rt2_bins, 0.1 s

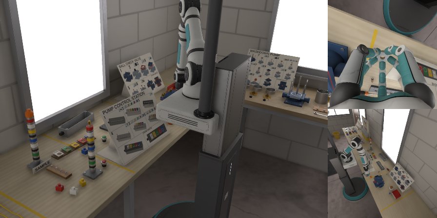R 268 -235 864, 0 0 -100, 56 83 0, 25, tips 0 -20 146, 20 -6 146, 13 17 146, -12 16 145, -19 -6 146. Base. Camera -506 1332 1744, 44 -79 -43, -86 -51 4

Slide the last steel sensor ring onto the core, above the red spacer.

0 133 132 146 128 128 128 239 128 128 128 128 128 128 128 128 128 128 128 128 128 128 128 128 128 128
